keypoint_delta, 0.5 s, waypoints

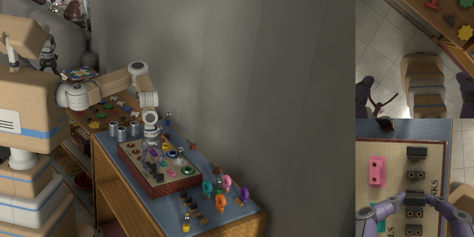R -48 975 1420, 10 98 -16, -88 1 -48, 23, tips 0 -19 145, 0 20 145. L -627 824 1920, 0 100 0, 97 0 -23, 126, tips 0 75 146, 0 -74 147. Base. Camera 1079, 3 46 89, 100 -6 0

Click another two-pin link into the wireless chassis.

R499504500488499492515499506t500515495i500476490 L500500500 B500500500
